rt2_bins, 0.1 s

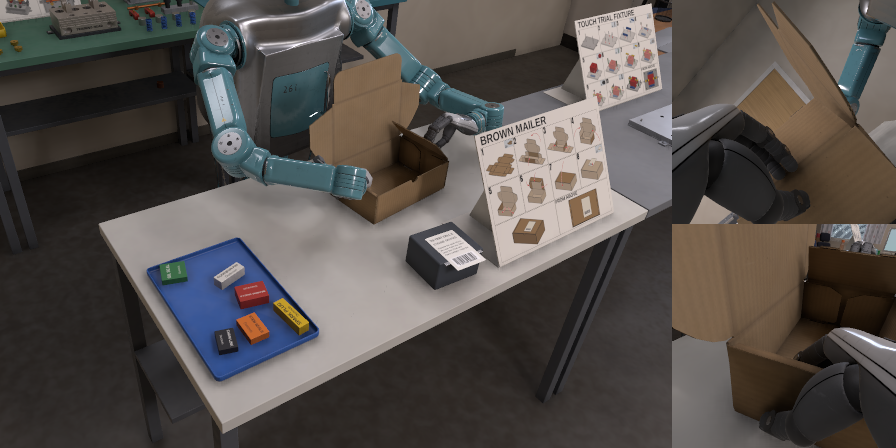R 470 -119 25, -58 5 -81, -1 100 7, 16, tips 15 31 125, 21 63 125, 4 62 125. L 511 149 87, -7 -80 -59, 1 59 -81, 22, tips 15 -28 124, 21 -64 125, 4 -67 124. Base. Camera 1387 -1044 905, -57 56 -60, 67 74 6

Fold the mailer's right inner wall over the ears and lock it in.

0 128 128 128 128 128 128 244 128 128 128 128 128 128 128 128 128 128 122 130 136 131 124 168 128 129 128 128 127 128 128 127 128 128 128 128
